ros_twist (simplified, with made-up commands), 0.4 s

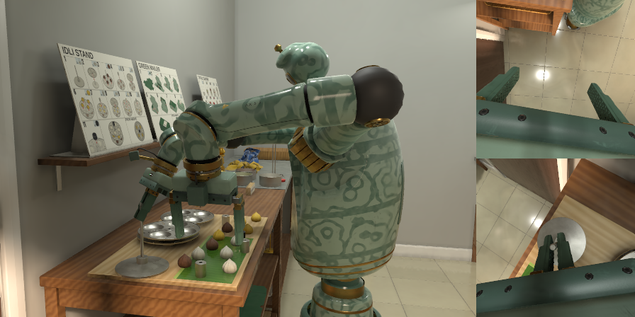R 529 243 155, 36 34 -87, 69 -72 1, 8. L 278 480 200, -2 -18 -98, -99 11 1, 110. Base. Camera 73 1203 448, 20 -97 -14, -98 -20 1

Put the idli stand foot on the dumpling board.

right_twist: {linear: {x: 0.000, y: 0.000, z: 0.000}, angular: {x: 0.00, y: 0.00, z: 0.00}}
right_gripper: {position: 0.034}
left_twist: {linear: {x: 0.024, y: -0.047, z: -0.007}, angular: {x: 0.00, y: -0.02, z: 0.00}}
left_gripper: {position: 0.110}
cmd_vel: {linear: {x: 0.000, y: 0.000}, angular: {z: 0.000}}
